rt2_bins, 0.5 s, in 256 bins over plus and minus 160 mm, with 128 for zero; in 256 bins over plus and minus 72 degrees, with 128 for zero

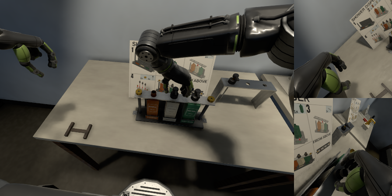R 463 -56 197, 0 -1 -100, 21 -98 1, 47, tips 15 16 124, 22 78 126, 4 78 126, -13 78 122, -28 80 109. L 399 380 309, 0 -1 -100, -99 17 0, 33, tips 15 -23 125, 23 -71 125, 7 -71 125, -10 -40 66, -21 -39 59. Base. Head 7 50. Camera 99 12 569, 64 8 -77, 12 -99 0

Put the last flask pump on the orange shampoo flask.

0 146 92 166 128 128 133 130 128 128 128 128 128 128 128 128 128 128 128 128 128 128 128 128 128 128 128 128 128 168 128 128 128 128 128 128 128 128 128 128 128 128 128 128 128 128 128 128 128 128
